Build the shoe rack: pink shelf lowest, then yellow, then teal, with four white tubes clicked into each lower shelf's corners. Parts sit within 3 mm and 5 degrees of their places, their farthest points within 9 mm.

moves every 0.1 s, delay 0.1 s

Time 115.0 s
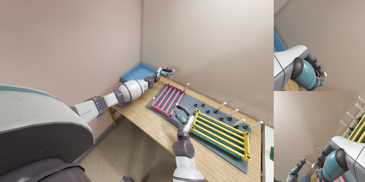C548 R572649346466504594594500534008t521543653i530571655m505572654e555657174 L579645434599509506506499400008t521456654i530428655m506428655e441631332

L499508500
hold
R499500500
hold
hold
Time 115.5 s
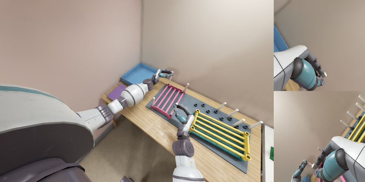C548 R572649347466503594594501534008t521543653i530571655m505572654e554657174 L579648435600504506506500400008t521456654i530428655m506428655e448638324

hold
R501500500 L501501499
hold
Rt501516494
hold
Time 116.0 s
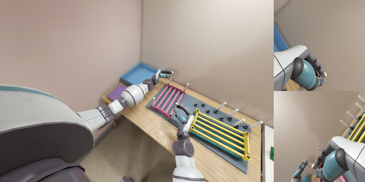C548 R572649347466503594594501534008t521543653i530571655m505572654e555657174 L579649434600504506506500400008t521456654i530428655m506428655e449638323

hold
R495507495500500501500 L498505493499500501500
R491513491500500503500 L495510487499500502500
R490516491 L494513487
R494513495500501502500 L496511492
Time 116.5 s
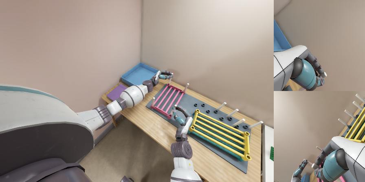C548 R569652344466503594594503534008t521543652i530571655m505572654e550657173 L578652431600506506506499400008t521456654i530428655m506428655e446638322

R498513498 L499511497
R500513499 L500513499
R501507500
L500502500
R500500500
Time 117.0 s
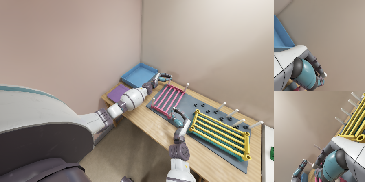C548 R569657343467502594594504533008t521543652i530571655m505572654e541658172 L577656430600506506506500400008t521456654i530428655m506428655e448641318

L500501500
hold
R500503500 L500503500
R500507500 L500506500
R500508500 L500508500
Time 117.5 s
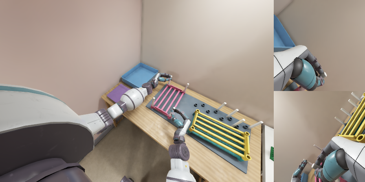C548 R568658344467502594594504533008t521543652i530571655m505572654e540658173 L577657430600506506506500400008t521456654i530428655m506428655e448642318

hold
hold
L501502500499500501500
hold
hold
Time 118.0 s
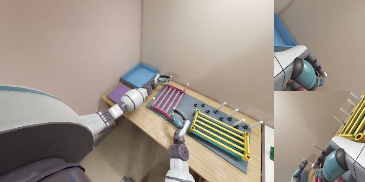C548 R569659344467502594594504533008t522543652i530571655m506571654e538658173 L577658430600506506506499400008t522456654i530428655m506428655e449642318

Rt500512497i500492497m501496498 L501501499t501487496i500508497m500504498
R501500500t500504499i500497499m500499499 L501500499t500496499i500503499m500501499
Rt500499500i500501500m499500500 Lt500501500i500499500m500499500
Rm500501500
R500499501i500501500m500501500 L500499500t500501500i500499500
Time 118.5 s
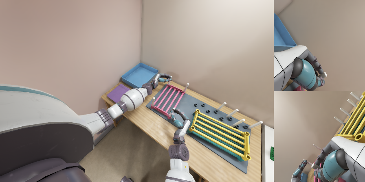C548 R569659343467502594594504533011t522541653i530572655m505572654e539658173 L577658430600507506506499400011t522458654i530426655m506426655e448641318

R500497500t500500499i500501500m500502500 L500497500i500499500m500499500
R500490500t500497500i500503500m500503500 L500490500t500503500i500497500m500497500
R500481500t499493500i500508499m500507500 L500481500t500506500i500494500m500493500
R500470500t499491500i500511499m500509500 L500470500t500508500i500492500m500491500
R498465500t500494500i500508499e538496497 L501466498
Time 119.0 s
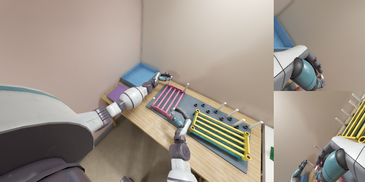C548 R569654343467502594594504533021t521536653i530578655m505578654e543658172 L577653429600507506506499400021t522462654i530422655m506421655e445640320

R493472498t500498500i500503500e525497497 L502472493e483489512
R487484497e505499497 L503485487t500501499e490498501
R483497496e488501496 L504499483m500500499
R484503497e482502497 L503502487
R490510498t500500501e481501498 L502510493
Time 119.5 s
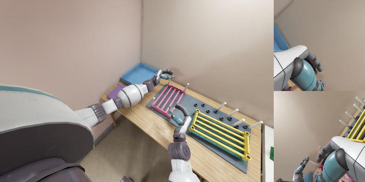C548 R563645342467502594594504533030t521533653i530583655m505583654e549657170 L579644424600507506506499400030t522467653i530417655m506416654e438637324

R497514500e483501499 L501515498
R502515501e484501501 L501515501
R502516501e485501501 L501516501
R501520500m500500501e486501501 L500519501m499500501
R502522501e488501500 L500522502
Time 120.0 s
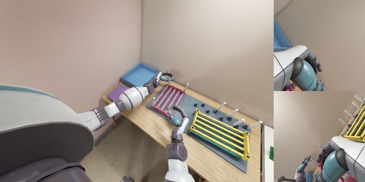C548 R563649343467501594594502533030t521533654i530583655m507582653e543658172 L580648425600506506506500400030t522467653i530417655m507417654e442640322

R503521502m498502501 L501521503
Rm496501501
Rm495500500 Lm496501500
Rm494500500
Rm493499499
